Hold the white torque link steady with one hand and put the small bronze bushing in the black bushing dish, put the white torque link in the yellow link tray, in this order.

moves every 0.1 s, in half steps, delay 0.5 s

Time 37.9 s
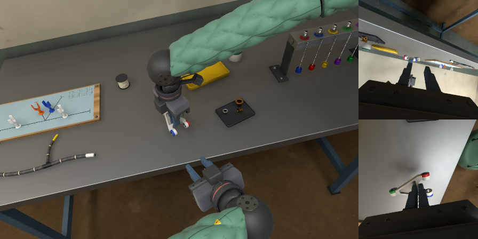C552 R481653370500600500562500421004e600552366 L495645328456544578413500451032e422593210

R544498600502466499500e498516504
R543496603502464499500e495522506
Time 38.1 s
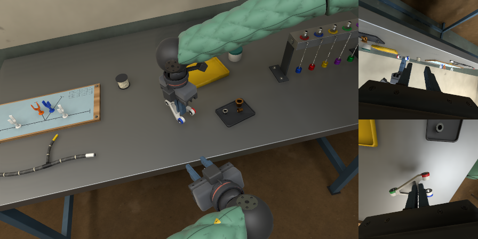C552 R486653381500600499571499430004e606555368 L495646328456544578413500451032e422593210

R542496601500466500500e492528509
R544504600500466500500e481518505
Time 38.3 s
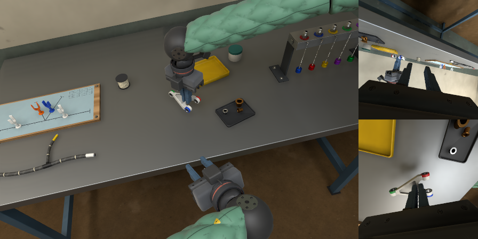C552 R491653392500600499580500440004e610558370 L495646328456544578413500451032e422593210

R542510591503468500500e478520504
R534510577503474500500e473530508
